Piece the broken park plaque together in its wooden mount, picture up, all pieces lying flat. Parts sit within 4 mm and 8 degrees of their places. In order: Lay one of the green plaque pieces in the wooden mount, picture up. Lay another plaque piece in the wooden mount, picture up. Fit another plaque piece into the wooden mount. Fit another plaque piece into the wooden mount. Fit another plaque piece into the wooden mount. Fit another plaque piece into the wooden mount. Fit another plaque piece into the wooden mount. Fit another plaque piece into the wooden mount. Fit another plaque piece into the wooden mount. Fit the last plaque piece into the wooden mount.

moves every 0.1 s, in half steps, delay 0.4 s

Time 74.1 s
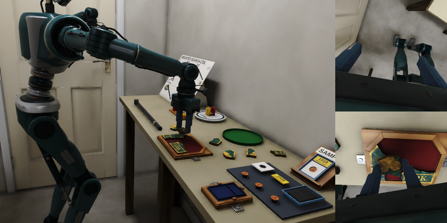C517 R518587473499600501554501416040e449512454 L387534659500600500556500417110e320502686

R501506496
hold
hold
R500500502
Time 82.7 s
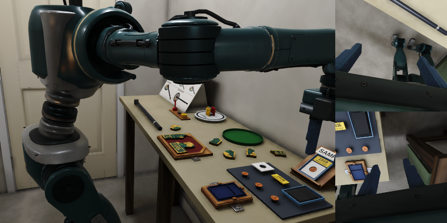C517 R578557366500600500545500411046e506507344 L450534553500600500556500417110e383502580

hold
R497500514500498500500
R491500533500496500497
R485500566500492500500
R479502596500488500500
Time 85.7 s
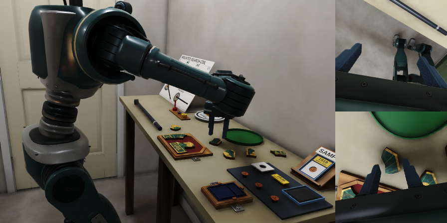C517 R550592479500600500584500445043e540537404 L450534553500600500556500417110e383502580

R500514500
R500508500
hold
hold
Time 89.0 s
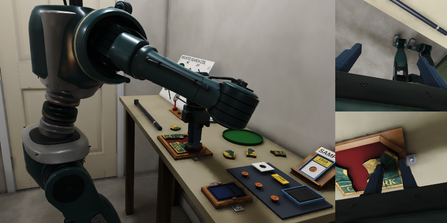C517 R525592453500600500534500406031e533536378 L450534553500600500556500417110e383502580

R500506500
R498504500
hold
R498500500
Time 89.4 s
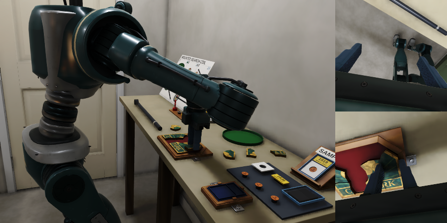C517 R525593453500600500533500406031e533536378 L450534553500600500556500417110e383502580

hold
R500500500
hold
hold
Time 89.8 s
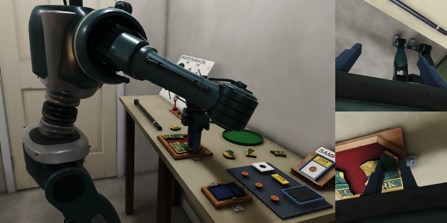C517 R524594453500600500533500406031e533536378 L450534553500600500556500417110e383502580

R500500500500500500510
R500500500500500500506
hold
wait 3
R502488500
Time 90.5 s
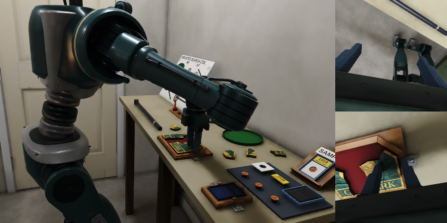C517 R525594453500600500533500406037e533537378 L450534553500600500556500417110e383502580

R506480499
R522478500
R542486502500502500534
R573492504500506500500
R597498505500506500500
R615500507500506500500
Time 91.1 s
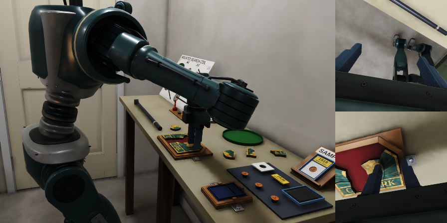C517 R525592453500600500533500406037e533536378 L450534553500600500556500417110e383502580

R625500509500508500500
R625500509500508500500
R617500507500508498500
R595502505500506498500
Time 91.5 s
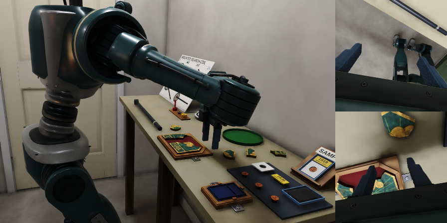C517 R542590454499600500530500405065e534534378 L450534553500600500556500417110e383502580

R571504504
R542508502498502498500
R520510502
R508508502
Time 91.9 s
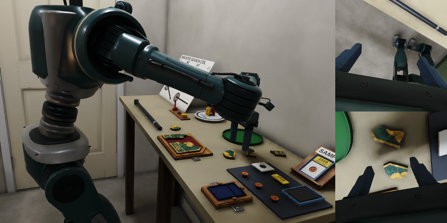C517 R564590455499600500525501403071e537534385 L450534553500600500556500417110e383502580

hold
R500500500
hold
hold
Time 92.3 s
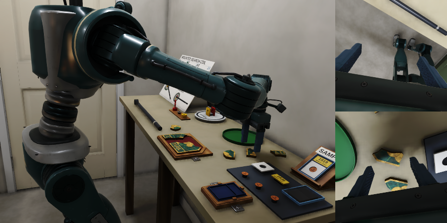C517 R574592456500600500523500403071e538534390 L450534553500600500556500417110e383502580

R500508500502500500500
R500516502502500498500
R500522502502500498500
R500522502
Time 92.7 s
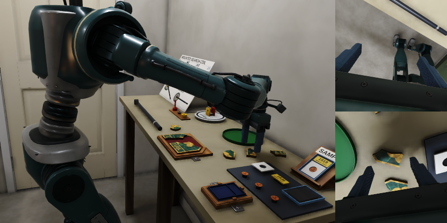C517 R574592456500600500523500403071e538534390 L450534553500600500556500417110e383502580

R500520502
R500516500
R500510500
hold
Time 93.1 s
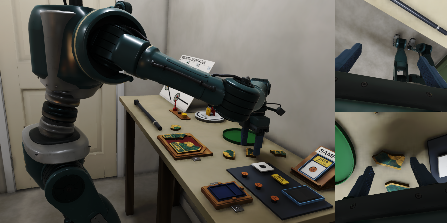C517 R575595456501600501523501403071e538535390 L450534553500600500556500417110e383502580

hold
hold
R500500500500500500482
hold
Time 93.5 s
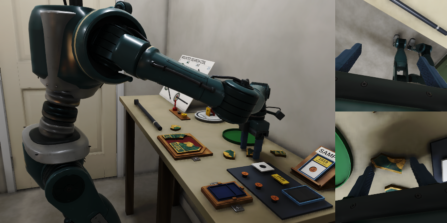C517 R575598456501600501523501403071e538537390 L450534553500600500556500417110e383502580

hold
hold
hold
hold
R500492500500500500495
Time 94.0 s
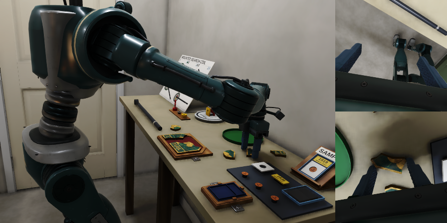C517 R575598457501600501523501403059e538537390 L450534553500600500556500417110e383502580

R500476500
R498462502500492498500
R491454502500478500500
R483462505500458500500
R474478507500434500500
R464494509500416502500
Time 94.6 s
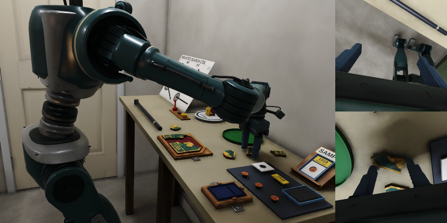C517 R575597456500600501523501403058e538536390 L450534553500600500556500417110e383502580

R459500510500404502500
R457500510500398500500
R458500508500394500500e501488494
R458500508498394500500
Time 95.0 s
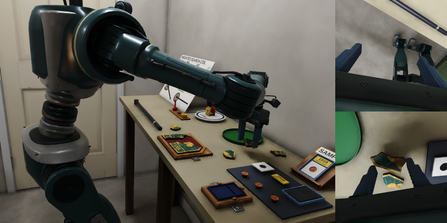C517 R571589457501600502550501414058e538533389 L450534553500600500556500417110e383502580

R457498510498394500500
R455500511500396500500
R457500510500396502500
R457500510500394500500
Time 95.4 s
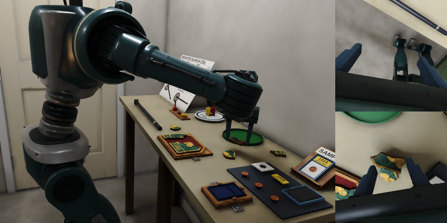C517 R562589459500600502595501468058e538532387 L450534553500600500556500417110e383502580

R457498510500394500500
R457498510500396500500
R457498510500396500500
R457500510500396500500
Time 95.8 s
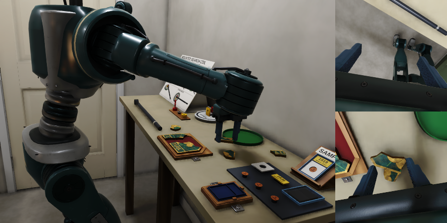C517 R553589461499600501591500542058e538531387 L450534553500600500556500417110e383501580

R457500510500396500500
R459498510500394500500
R457498510500396500500
R461500511500404500500
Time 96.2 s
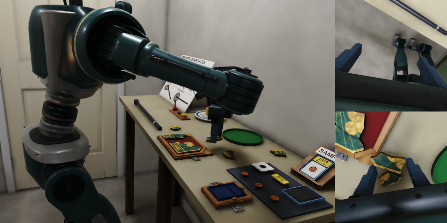C517 R546589463500600500546500589058e539531388 L450534553500600500556500417110e383501580

R465504509500418500500
R476508505500440502500
R485514503500464502500
R492514500500482500500
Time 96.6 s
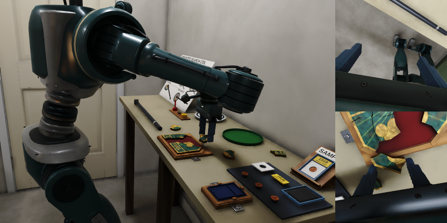C517 R536589465500600500464500593058e539530390 L450534553500600500556500417110e383501580

hold
hold
R500500500500500500500
hold
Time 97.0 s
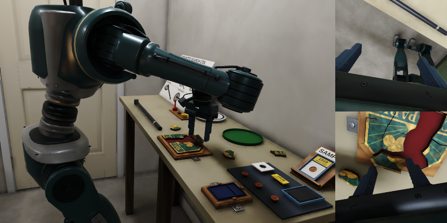C517 R530591466499600500426499567058e540531392 L450534553500600500556500417110e383501580

R500502500498496502500
R500504502496490501500
R502506502496490501500
R502508502
R500508500
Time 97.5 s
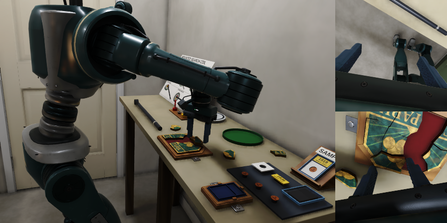C517 R530592466500600500424499565058e539531392 L450534553500600500556500417110e383501580

R498508500
R500508500
R500508500
R500506498
